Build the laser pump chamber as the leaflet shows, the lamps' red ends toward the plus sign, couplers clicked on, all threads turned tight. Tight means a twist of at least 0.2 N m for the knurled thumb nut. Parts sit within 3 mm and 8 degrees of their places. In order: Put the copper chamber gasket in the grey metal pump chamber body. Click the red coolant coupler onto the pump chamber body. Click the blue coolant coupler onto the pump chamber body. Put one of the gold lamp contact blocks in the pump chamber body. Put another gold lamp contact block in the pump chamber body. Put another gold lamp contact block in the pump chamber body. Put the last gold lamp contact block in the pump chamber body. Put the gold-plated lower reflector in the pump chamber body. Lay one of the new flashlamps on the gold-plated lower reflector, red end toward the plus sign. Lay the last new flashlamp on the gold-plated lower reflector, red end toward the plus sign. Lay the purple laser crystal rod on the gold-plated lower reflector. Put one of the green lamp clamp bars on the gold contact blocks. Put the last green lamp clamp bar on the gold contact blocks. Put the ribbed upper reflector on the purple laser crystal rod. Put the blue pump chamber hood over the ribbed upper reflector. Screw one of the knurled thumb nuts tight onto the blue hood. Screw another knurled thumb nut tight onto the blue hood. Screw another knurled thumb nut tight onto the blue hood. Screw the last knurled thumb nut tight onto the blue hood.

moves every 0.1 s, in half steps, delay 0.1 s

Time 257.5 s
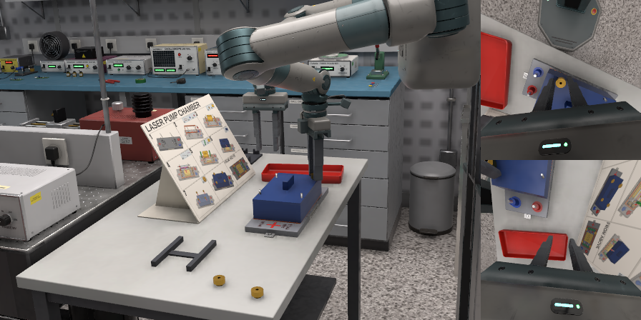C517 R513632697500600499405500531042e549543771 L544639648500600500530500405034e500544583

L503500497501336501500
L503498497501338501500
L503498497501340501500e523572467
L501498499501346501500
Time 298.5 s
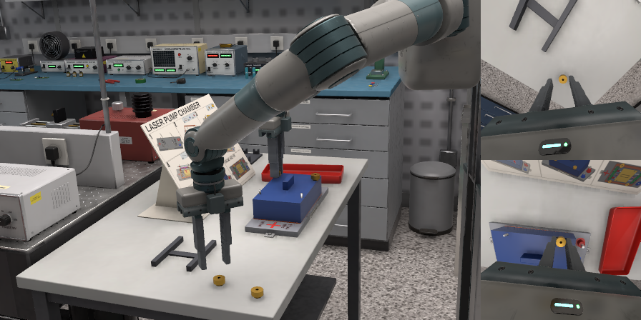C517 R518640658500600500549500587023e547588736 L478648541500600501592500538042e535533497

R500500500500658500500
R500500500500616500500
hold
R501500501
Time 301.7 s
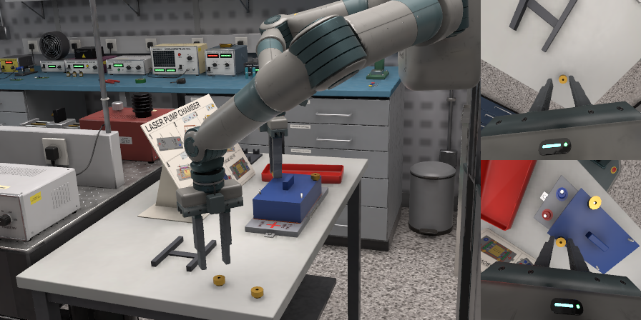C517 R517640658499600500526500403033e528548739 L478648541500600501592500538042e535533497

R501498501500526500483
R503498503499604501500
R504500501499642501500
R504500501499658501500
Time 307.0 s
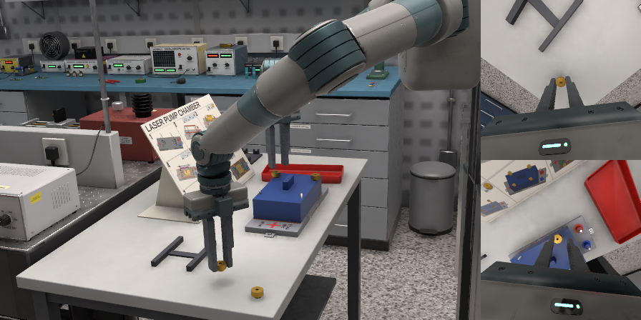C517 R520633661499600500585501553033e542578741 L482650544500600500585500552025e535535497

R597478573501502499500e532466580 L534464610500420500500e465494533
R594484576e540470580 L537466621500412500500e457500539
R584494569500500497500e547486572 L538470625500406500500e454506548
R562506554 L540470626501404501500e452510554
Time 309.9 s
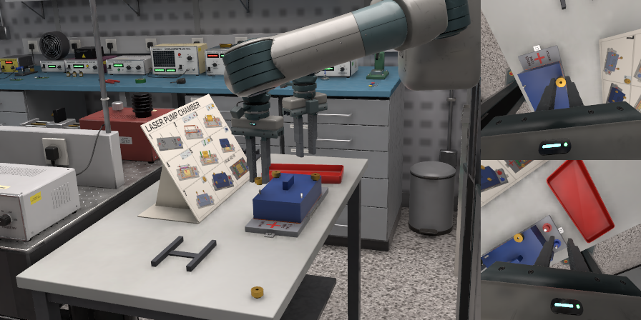C517 R541632678500600500585500552033e553574761 L505633626499600500411499546025e505545544

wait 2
L501502499499498499500
L501506499
L501510499
L503512500
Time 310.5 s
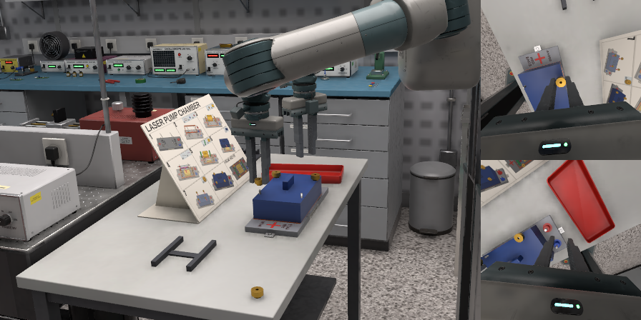C517 R541632678500600500585500552033e553574761 L505633626500600500411500545025e505545544

L501512501
L503514500
L501514499
L501514499
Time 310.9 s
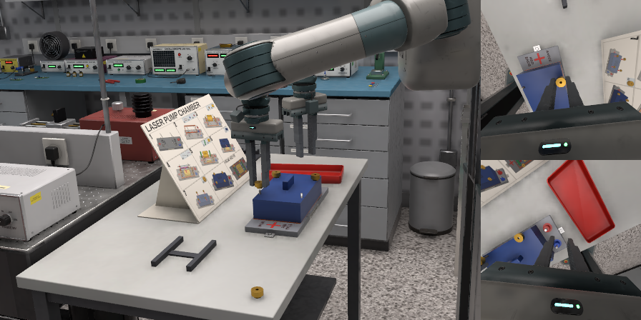C517 R541632678500600500585500552033e553574761 L505636626500600500411500545025e505546544

L501514499
L501512501
L501514499
L501514499
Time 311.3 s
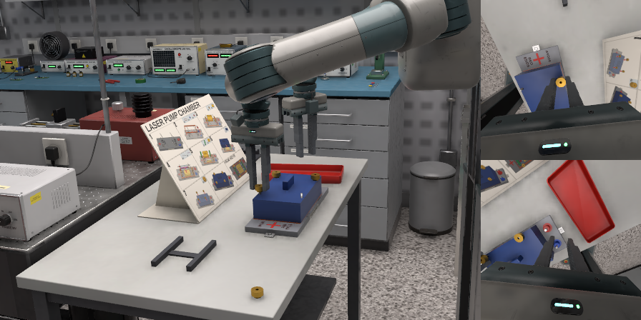C517 R541632678500600500585500552033e553574761 L505638626500600500411500545025e506548544

L501510499
L501510499
L501498499
hold
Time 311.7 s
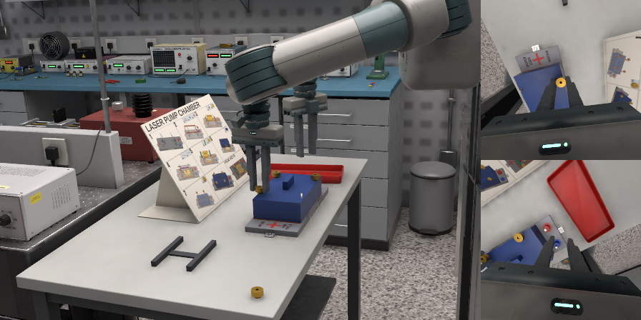C517 R541632678500600500585500552033e553574761 L505639626500600500411500545025e506548545

hold
hold
hold
hold
L501500499500548500500
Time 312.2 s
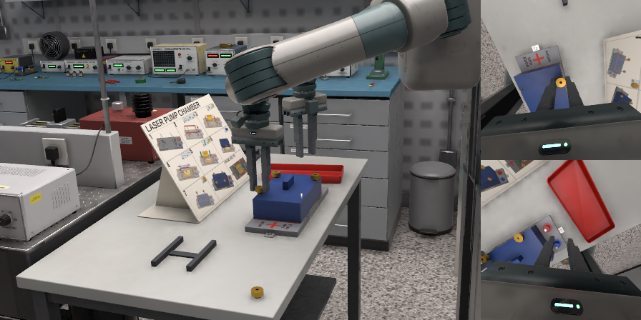C517 R541632678500600500585500552033e553574761 L505639626500600500411500545025e506549544

L501500499500596500500e493480507
L503500500500634500500
L501502501500648500500e488462513
L500502500500652500500
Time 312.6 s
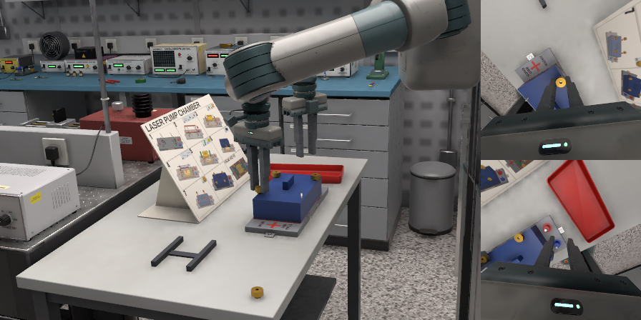C517 R541632678500600500585500552033e553574761 L505639626500600500435500576025e505546545

L500502500500654500500
L500502500500656500500e489464517
L500502500500656500500
L500502500500656500500
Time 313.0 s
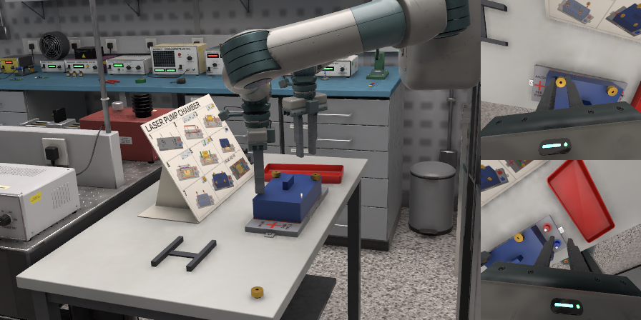C517 R541632678500600500585500552033e553574761 L505639626500600500513500599025e503540547

L501502501500656500500e491466521
L501502501500656500500
L501502501500656500500e491464524
L501502501500656500500
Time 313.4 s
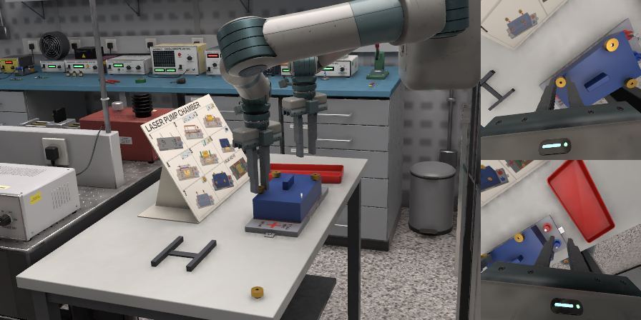C517 R541632678500600500585500552033e553574761 L505639626500600500584500555025e502534550

L501502501500656500500
L501502501500656500500e492466526
L501502501500656500500
L501502501500656500500
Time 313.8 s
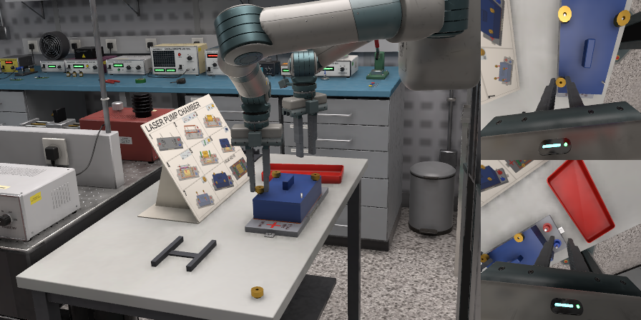C517 R541632678500600500585500552033e553574761 L505639626500600500596500473025e501529552

L501502501500656500500e495472526
L501502501500656500500
L501502501500656500500e495470528
L503502500500656500500
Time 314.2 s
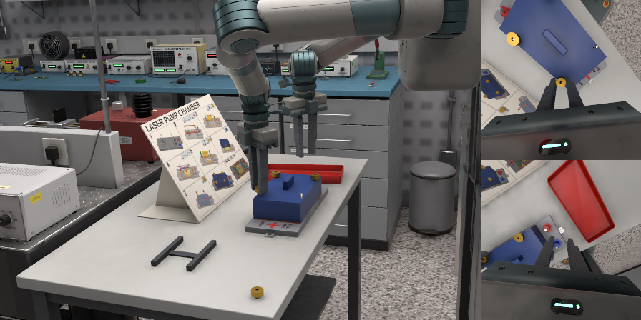C517 R541632678500600500585500552033e553574761 L505639626500600500543500410025e500524556

L503502500501656501500e496470530
L503502500500656500500
L503502500500656500500
L503502500500656500500
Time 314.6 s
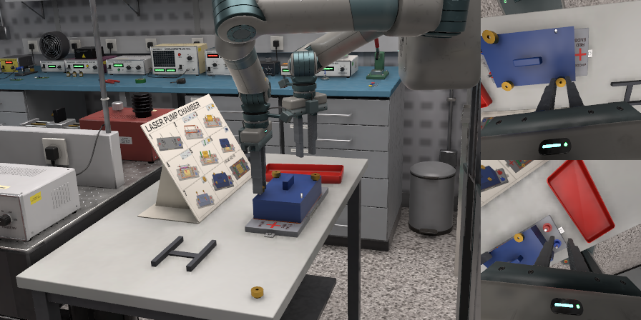C517 R541632678500600500585500552033e553574761 L505639626500600500459500409025e499518560

L503502500500648500500e498476526
L503502500500608500500
L503502500500562500500
hold
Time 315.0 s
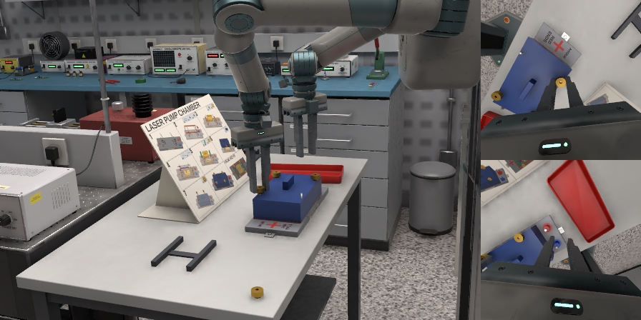C517 R541632678500600500585500552033e553574761 L505639626500600500406500465025e499514564

hold
hold
hold
L501498499
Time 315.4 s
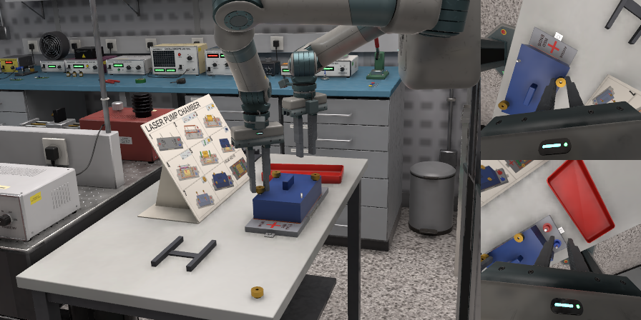C517 R541632678500600500585500552033e554574761 L505639626500600500403500476025e499514564

hold
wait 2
L504502501501450501510e503562450
L504504501501402501508e513630408
L503504497503362500500e520646400
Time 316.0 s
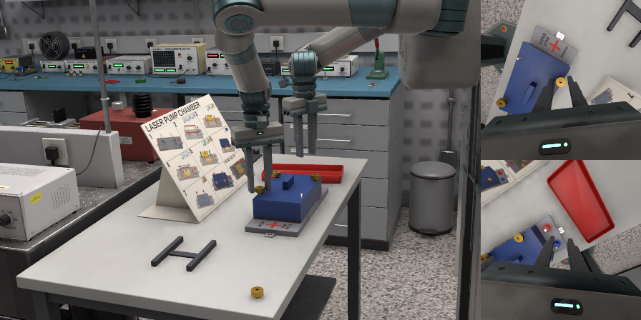C517 R541632678500600500585500552033e554574761 L505639627500600500406500465035e499515563

L498502493500348500500
L498500493500346500500
L501498499500346500500
L503498503500346500500
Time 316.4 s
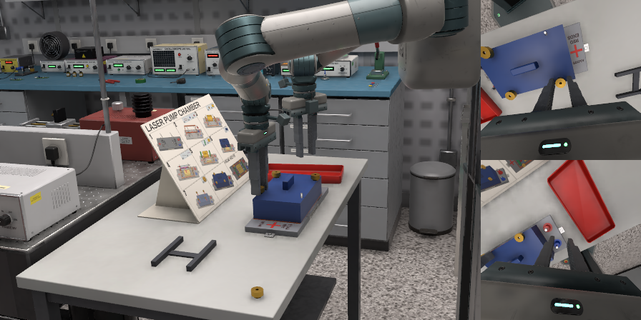C517 R541632677500600500585500552033e554573761 L505640626500600500461500408033e502534550

L501498501500346500500
L501498499500346500500e510536484
L501500499501346501500
L503500500501344501500
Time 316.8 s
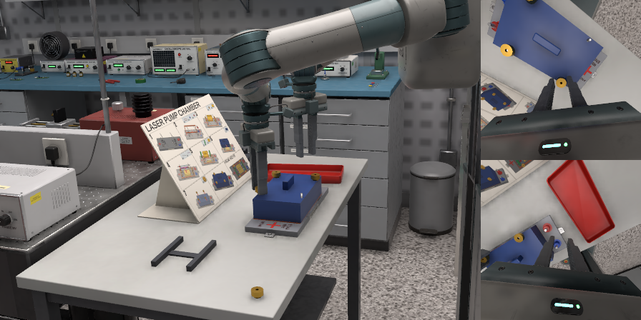C517 R541632678500600500585500552033e554573761 L505639626500600500544500410033e503541547

L503500500500344500500e511538488
L503498500501344499500
L501498499500342500500
L503498500500340500500
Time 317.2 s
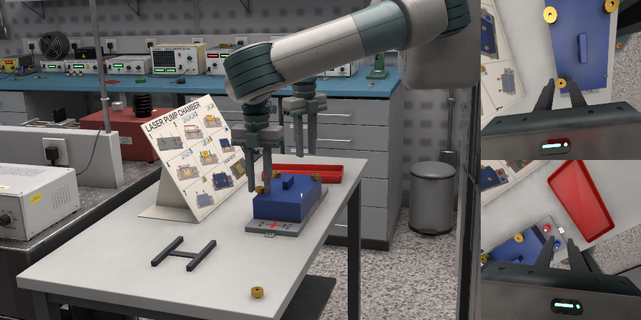C517 R541632678500600500585500552033e553574761 L505640626500600500597500474033e505547545

L503498500500338500500e514540491
L503498500500338500500
L503500500500338500500
L501500499500338500500
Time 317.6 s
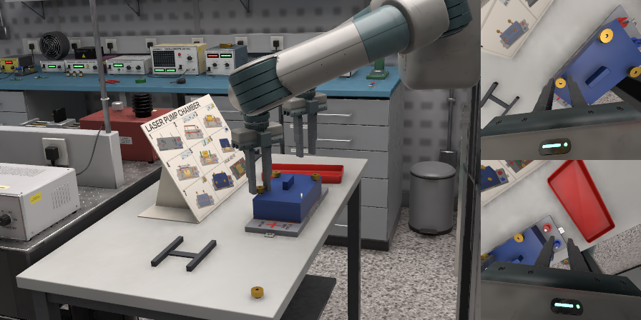C517 R541632678500600500585500552033e554574761 L505639626500600500581500559033e508554543

L501500499500338500500e517542494
L501498499500338500500
L501498499500338500500
L503498500500338500500
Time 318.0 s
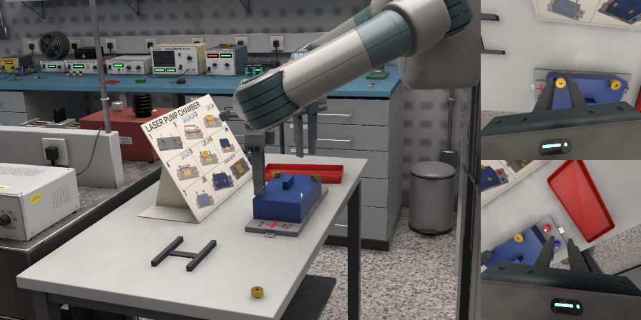C517 R541632678500600500585500552033e554574761 L505640626500600501505499600033e510561542

L503500500500338500500
L503498500500390500500e514530502
L503498500499486501500
L500498500499576501486
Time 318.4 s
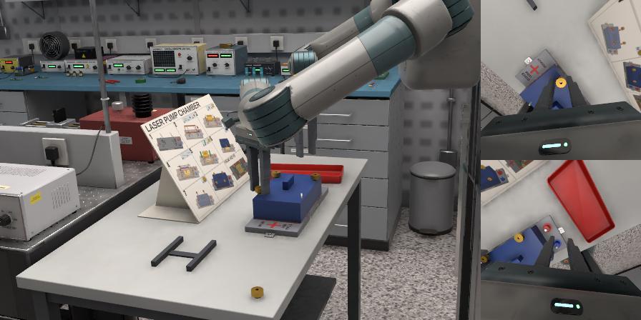C517 R541632678500600500585500552033e554574761 L505640626500600501435500576033e514568541

L500500500499630501500
L500498500500652500500e477452503
L500498500500660500500
L500498500500662500500
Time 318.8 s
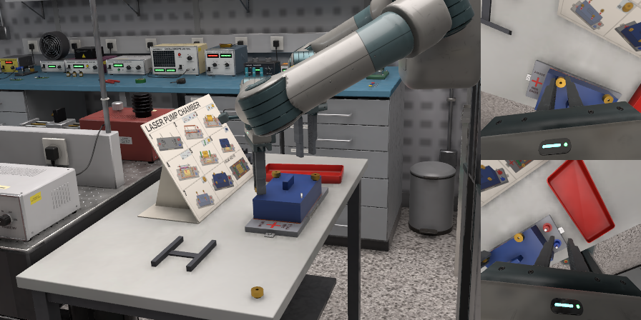C517 R541632678500600500585500552033e554573761 L505640626500600500495500600024e512564542

L500498500501662501493e480452506
L500498500501662501504
L501498501501662501500
L501498501501662501500
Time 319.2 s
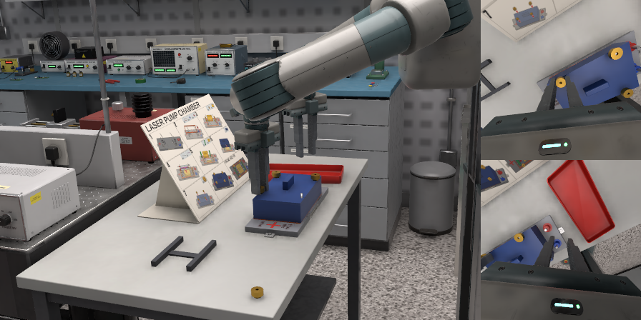C517 R541632678500600500585500552033e554574761 L505640626500600500574500567023e509556543

L501498501501662501500e483456512
L501498501501664501500
L501498501501664501500
L503498503501662501500
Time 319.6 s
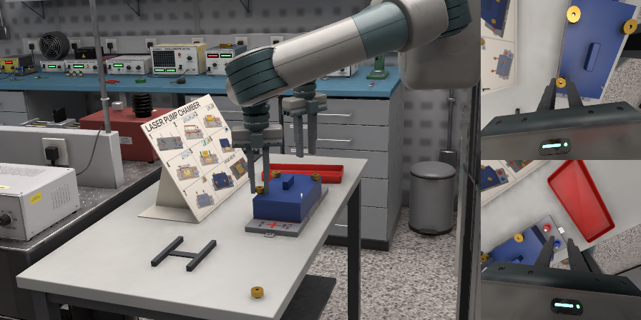C517 R541632678500600500585500552033e553574761 L505640626500600500599500484023e506549544

L503498503501658501500e488462516
L503498503501656501500
L504498501501656501500
L504498501501656501500e489460517
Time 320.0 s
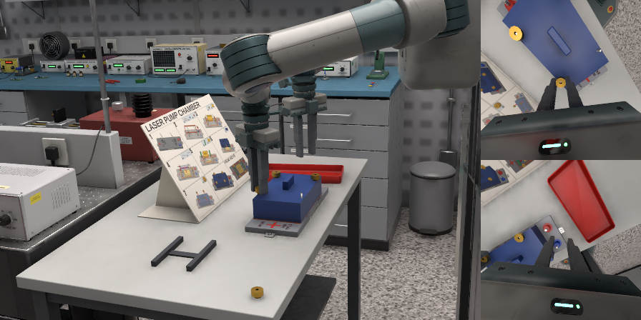C517 R541632678500600500585500552033e553574761 L505640626500600500551500414023e504543546

L504500501501656501500
L504500501501654501500
L504500501501654501500
L503500500501654501500
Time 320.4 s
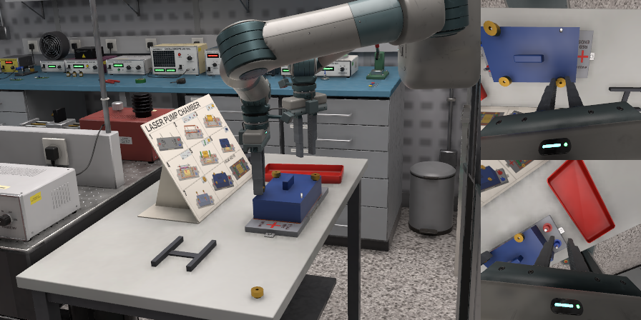C517 R541632678500600500585500552033e554573761 L505640626500600500469500405023e502537549

L503500500500656500500e491462521
L503500500500648500500
L503500500500608500500
hold
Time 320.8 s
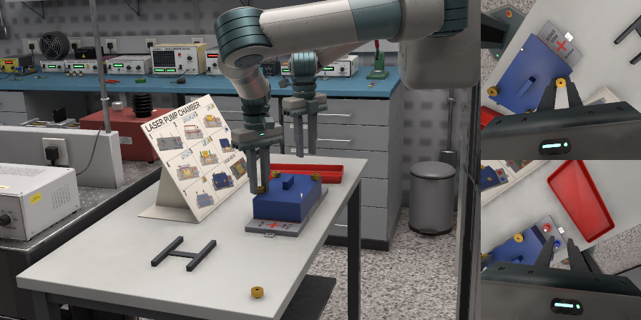C517 R541632678500600500585500552033e554574761 L505640626500600500409500459023e501531552

hold
hold
hold
hold
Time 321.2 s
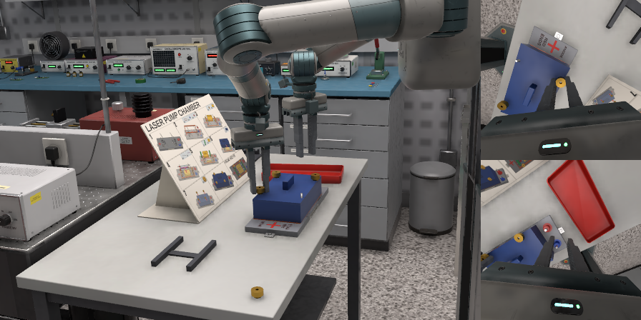C517 R541632678500600500585500552033e553574761 L505640626500600500403500476023e501529553

L503498497500454500510
L503496497500406500500
L503494497501368501500
L501496499501352501500e507530484
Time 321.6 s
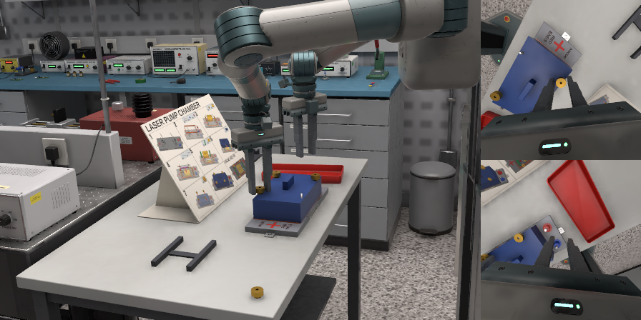C517 R541632678500600500585500552033e553574761 L505640626500600500414500450033e501530552

L501496499500348500500
L503498500500346500500
L503498500500346500500
L500498500500344500500
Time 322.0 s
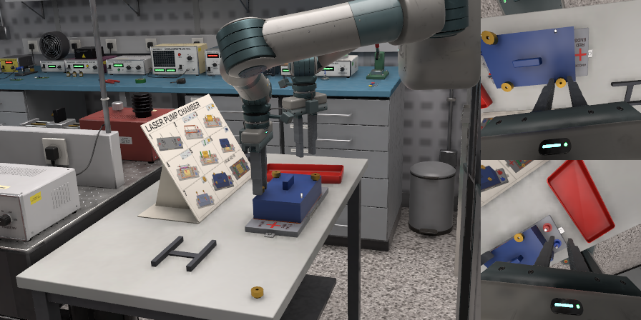C517 R541632678500600500585500552033e553574761 L505639626500600500479500402033e502535549

L501500499500344500500
L501500499500344500500e511540486
L503500500501344501500
L503498500501342501500e511536488
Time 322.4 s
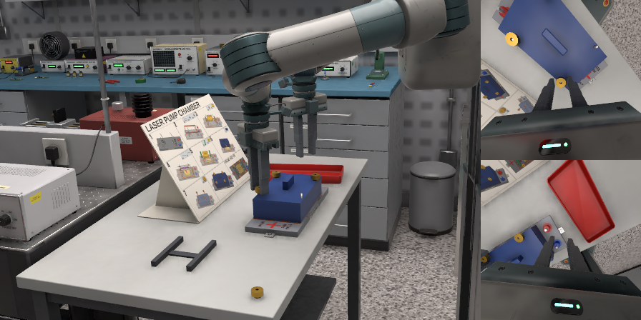C517 R541632678500600500585500552033e553574761 L505639626500600500560500420033e504542547

L503498500501340501500
L501498499500340500500
L503498500501338499500
L501498499501338501500e515542490
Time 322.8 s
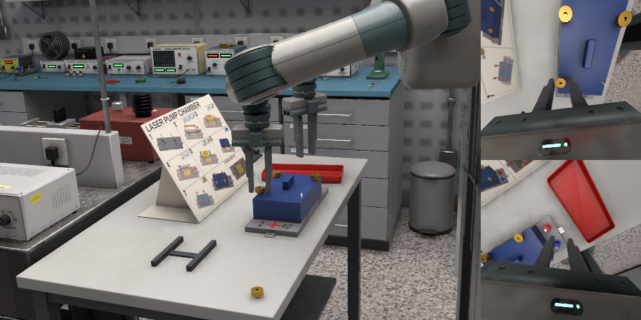C517 R541632678500600500585500552033e554574761 L505639626500600500600500495033e506548545

L501500499501338501500
L503500500501338501500
L503498500500338500500e515542495
L501498499500338500500
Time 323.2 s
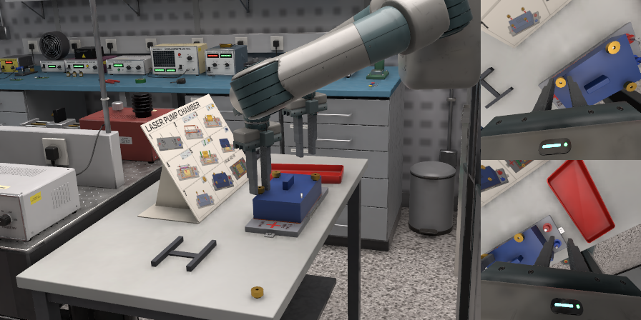C517 R541632678500600500585500552033e554574761 L505639626500600500566500575033e508555543

L501498499500338500500
L501500499500338500500e518544498
L503500500500338500500
L503498500500336500500
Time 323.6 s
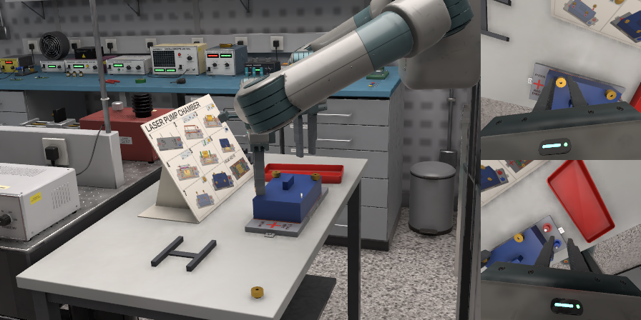C517 R541632678500600500585500552033e554574761 L505639626500600500483500599033e511562542

L503498500501390501500
L501498499500486500500
L500498500499576501485e486472503
L500500500499630501500
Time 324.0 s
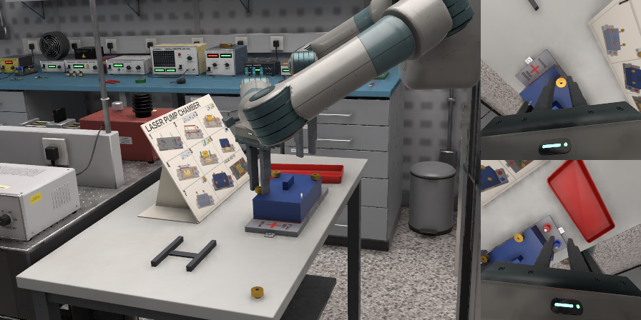C517 R541632678500600500585500552033e554574761 L505639626500600500440500580033e514568541

L501498501499652501500
L503498500500660500500
L503498500500662500500e479452508
L503498500500662500492
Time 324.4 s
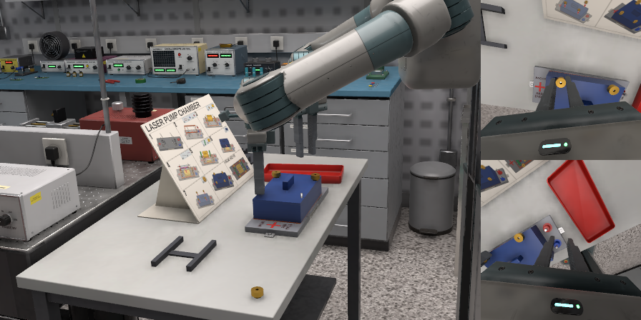C517 R541632678500600500585500552033e554573761 L505639626500600500517500599025e511561542

L503498500500662500500
L503498500499662501500e482456510
L503498500499662501500
L503498500499662501500
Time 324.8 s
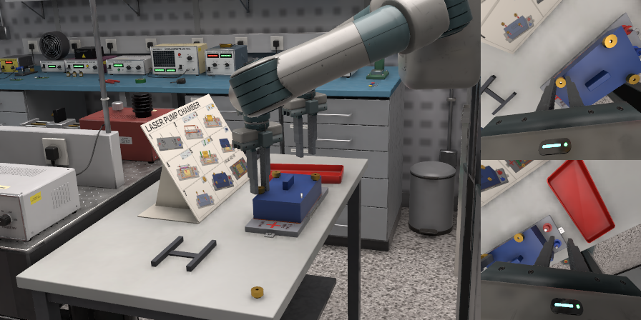C517 R541632678500600500585500552033e554574761 L505640626500600500587500549025e508554543

L503498500499662501500e483456515
L503498500499664501500
L501498499499662501500
L501498499499660501500e486458517
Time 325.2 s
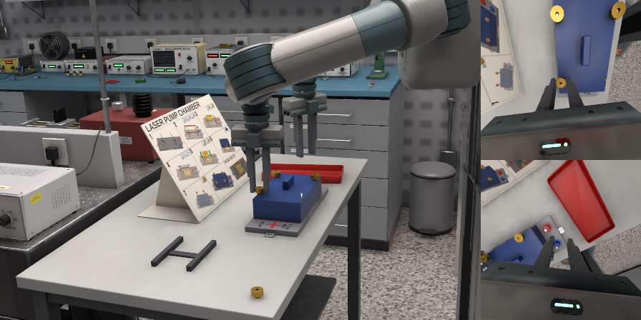C517 R541632678500600500585500552033e554574761 L505640626500600500593500462025e505547545

L501498499499656501500
L501498499499656501500
L503498500499654501500
L503498500499654501500e488460522
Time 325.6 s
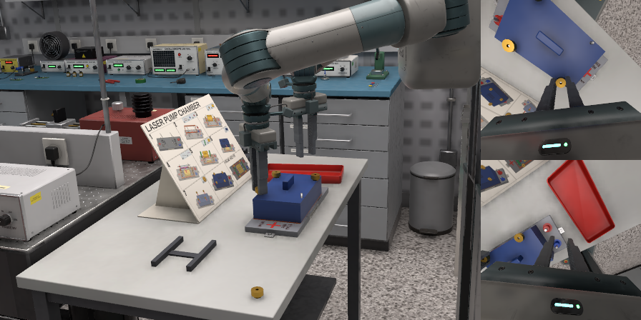C517 R541632678500600500585500552033e554573761 L505640626500600500531500405025e503541547

L503498500500654500500
L503498500500656500500
L503498500499656501500
L503498500499654501500e491462524
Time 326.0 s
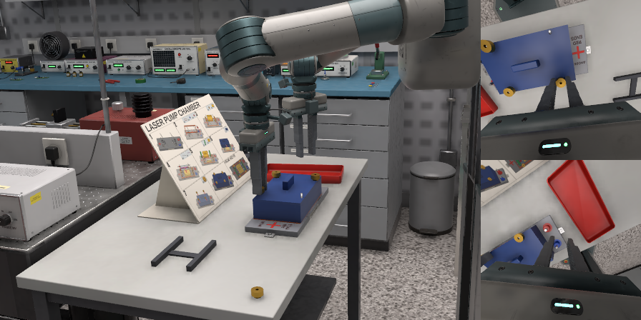C517 R541632678500600500585500552033e553574761 L505640626500600500449500414025e502535550

L503498500499646501500
L503498500499608501500
hold
hold
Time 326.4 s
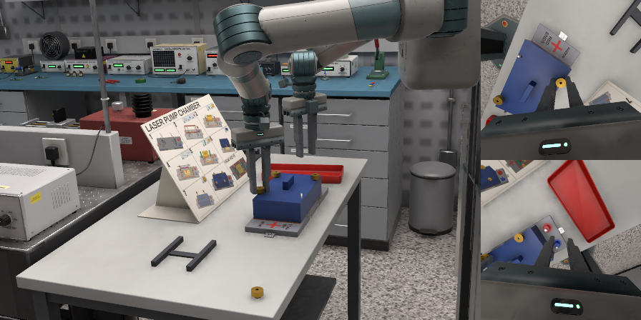C517 R541632678500600500585500552033e553574761 L505640626500600500405500469025e501529552

hold
hold
hold
L503498500500454500510
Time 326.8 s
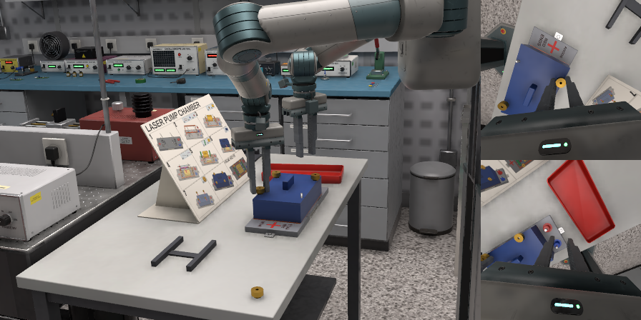C517 R541632678500600500585500552033e553574761 L505640626500600500403500476025e500529553

L503498500499406501508
L500498500499366501500
L499498499500352500500e507534484
L500500497500348500500
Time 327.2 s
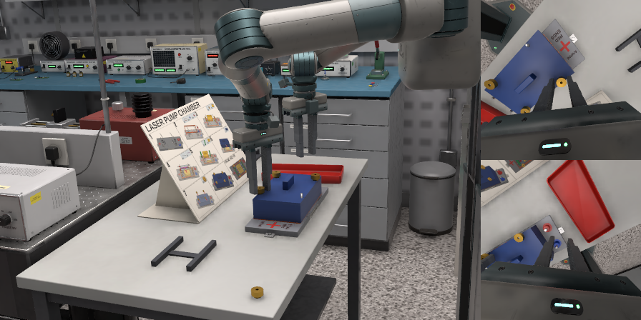C517 R541632678500600500585500552033e553574761 L505640626500600500426499433033e501532552

L501498499500346500500
L503498500500346500500
L503498500501344501500e510536484
L501500499501346501500
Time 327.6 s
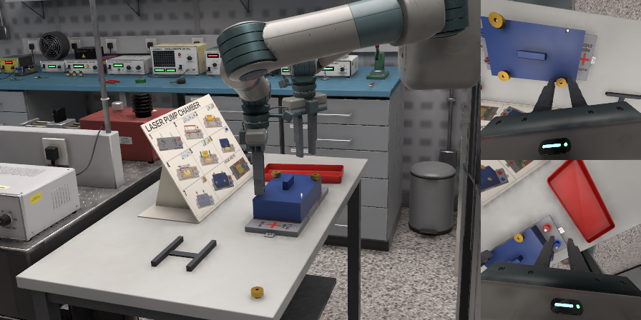C517 R541632678500600500585500552033e553574761 L505640626500600500501500400033e502537549

L501500499501346501500
L503498500500346500500
L503498500500344500500e511538488
L501498499500344500500
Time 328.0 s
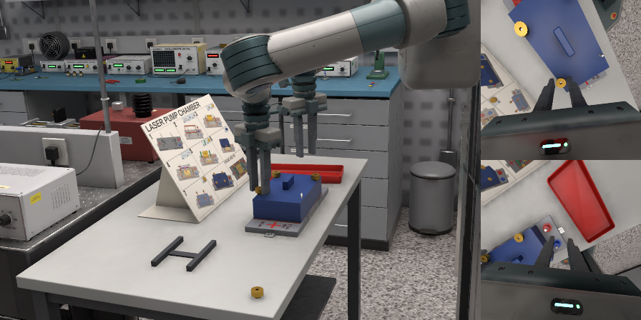C517 R541632678500600500585500552033e554574761 L505640626500600500576500434033e504543546

L501500499501342501500
L501500499500340503500
L503498500499338501500e513540493
L503498500500338500500
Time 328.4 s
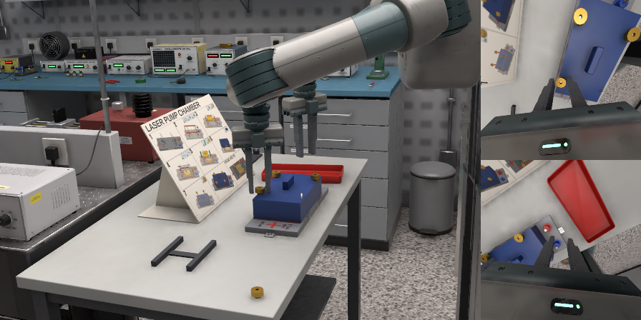C517 R541632678500600500585500552033e554574761 L505640626500600500599500516033e506550544

L501498501501338501500
L501500499501338501500e517542491
L503500500501338501500
L501498499500338500500
